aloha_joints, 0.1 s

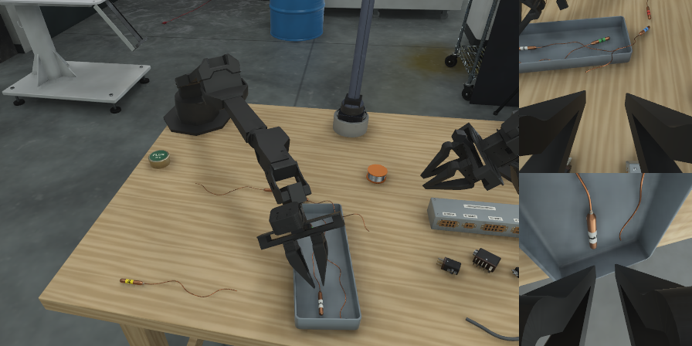R joints 43 60 35 -3 39 33, 600 28 61, 55 47 -69, -32 88 35, 15. L joints 24 2 112 49 50 93, 398 189 161, 12 -69 -71, -99 -13 -4, 30. Camera 1011 88 629, -73 -28 -62, -32 95 -4
[0.420, 0.029, 1.952, 0.863, 0.874, 1.621, 0.46, 0.754, 1.042, 0.616, -0.052, 0.677, 0.576, 0.22]

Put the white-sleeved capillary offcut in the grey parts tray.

[0.479, 0.048, 1.926, 0.807, 0.854, 1.418, 0.34, 0.722, 0.930, 0.728, 0.077, 0.713, 0.280, 0.22]
